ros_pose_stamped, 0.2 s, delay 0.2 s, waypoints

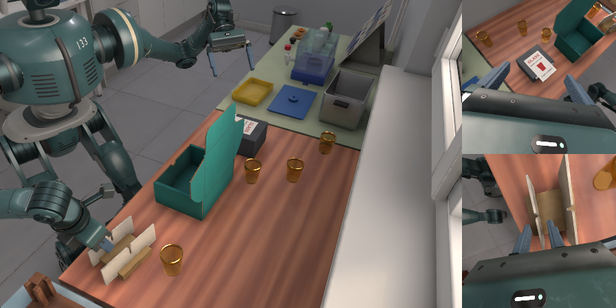R 519 -169 55, -6 34 -94, 99 17 -1, 32. L 351 426 225, 66 -32 -67, -52 -85 -10, 110. Base. Camera 1046 -348 733, -51 58 -63, 72 69 5
right_pose: {position: {x: 0.5192, y: -0.1693, z: 0.0551}, orientation: {x: -0.636, y: -0.752, z: -0.111, w: 0.135}}
right_gripper: {position: 0.0322}
left_pose: {position: {x: 0.3510, y: 0.4260, z: 0.2249}, orientation: {x: 0.875, y: -0.268, z: 0.399, w: 0.064}}
left_gripper: {position: 0.1100}
base: {forward: 0.0000, left: 0.0000, turn_left: 0.000}

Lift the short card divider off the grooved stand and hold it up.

right_pose: {position: {x: 0.5190, y: -0.1689, z: 0.0543}, orientation: {x: -0.631, y: -0.756, z: -0.112, w: 0.136}}
right_gripper: {position: 0.0002}
left_pose: {position: {x: 0.3509, y: 0.4260, z: 0.2249}, orientation: {x: 0.875, y: -0.268, z: 0.399, w: 0.064}}
base: {forward: -0.0001, left: -0.0002, turn_left: 0.000}
